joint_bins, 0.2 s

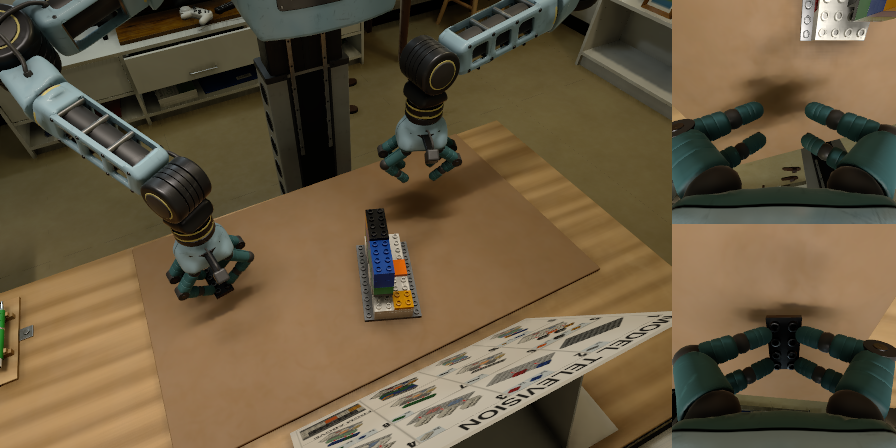R joints 58 74 -85 108 -107 69 -64, 401 -343 56, 0 0 -100, 20 -98 0, 20, tips 19 -18 109, 19 18 109, -19 18 109, -19 -18 109. L joints 79 30 -100 114 -106 80 -24, 367 52 112, 1 0 -100, -34 -94 0, 36, tips 19 26 110, 19 -26 110, -19 -26 111, -19 26 110. Torso joints 740. Base. Camera 879 -294 682, -62 22 -75, 39 92 -5

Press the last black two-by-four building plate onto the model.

136 104 135 126 128 148 165 10 128 128 128 128 127 127 128 127 127 128 130 127 123 128 123 125 121 123 128 81 128 128 128 128 128 128 128 128 128 128 128 128 128 128 128 128
